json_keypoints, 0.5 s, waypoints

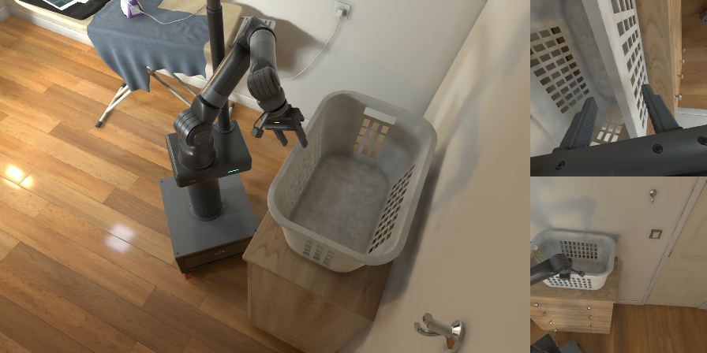R 413 259 1242, 27 37 -89, -64 -62 -45, 60. Camera 1045 -76 2101, -52 20 -83, 32 95 3
{"arm": {"points": [380.4, 214.5, 1348.6, 438.3, 283.5, 1259.8, 387.1, 234.2, 1223.9]}}

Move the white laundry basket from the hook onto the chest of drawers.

{"arm": {"points": [367.2, 196.0, 1406.1, 424.9, 265.1, 1317.4, 373.7, 215.7, 1281.4]}}
